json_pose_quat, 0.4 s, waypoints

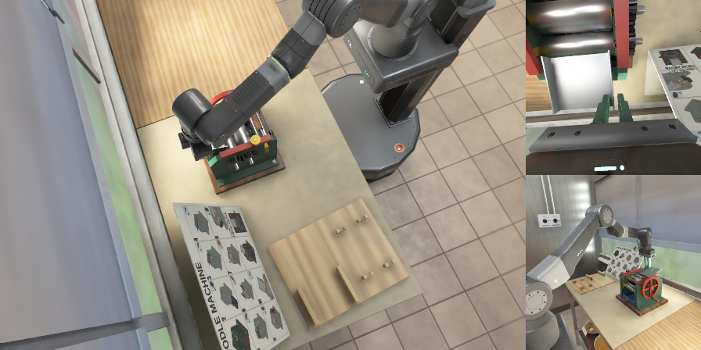R 785 173 209, 15 0 -99, 1 100 0, 14. Base. Camera 732 602 1144, -9 -30 -95, -93 37 -3
{"arm": {"position": [0.785, 0.173, 0.209], "rotation": [0.076, 0.004, 0.997, -0.002], "gripper": 0.014}, "base": [0.000, 0.000, 0.000]}

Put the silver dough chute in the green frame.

{"arm": {"position": [0.754, 0.171, 0.255], "rotation": [0.075, 0.004, 0.997, -0.002], "gripper": 0.054}}
